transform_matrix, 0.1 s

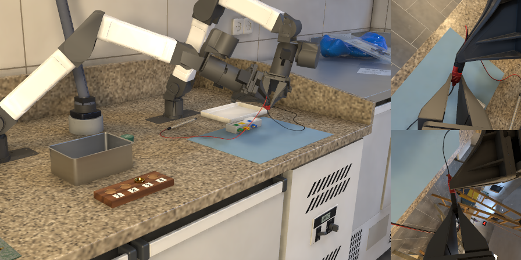R 455 259 132, 60 67 -42, -9 59 80, 8. L 440 296 116, 12 -54 -83, -89 -43 15, 16. Camera 1181 -744 428, -67 68 -30, 71 70 2
right matrix: -0.792 -0.092 0.604 0.455 0.446 0.588 0.675 0.259 -0.417 0.804 -0.424 0.132; gripper: 0.008
left matrix: 0.440 -0.890 0.122 0.440 -0.724 -0.432 -0.538 0.296 0.531 0.148 -0.834 0.116; gripper: 0.016

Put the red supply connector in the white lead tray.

right matrix: -0.793 -0.094 0.602 0.453 0.444 0.587 0.677 0.261 -0.417 0.804 -0.424 0.132; gripper: 0.025
left gripper: 0.006
